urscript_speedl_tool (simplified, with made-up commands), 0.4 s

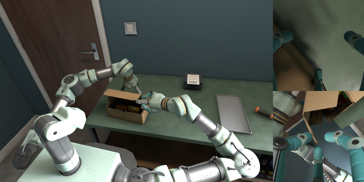R -20 564 646, -66 40 63, -48 42 -77, 26, tips 0 -21 146, 18 11 146, -18 10 147. L -72 674 884, 13 93 35, 33 -37 87, 100, tips 0 58 147, 50 -29 147, -50 -29 146. Base. Camera 1580, -5 61 79, 100 9 0

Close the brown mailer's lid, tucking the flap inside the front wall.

right: speedl(in_tool([-0.047, -0.021, -0.009, 0.19, 0.51, 0.42]), a=5)
right: rq_move(207)
right: set_thumb([0.000, 0.000, 0.000])
right: set_index([0.000, 0.000, 0.000])
right: set_middle([0.000, 0.000, 0.000])
left: speedl(in_tool([0.000, 0.000, 0.000, 0.00, 0.00, 0.00]), a=5)
left: rq_move(76)
left: set_thumb([0.000, 0.000, 0.000])
left: set_index([0.000, 0.000, 0.000])
left: set_middle([0.000, 0.000, 0.000])
set_base([0.000, 0.000, 0.000])
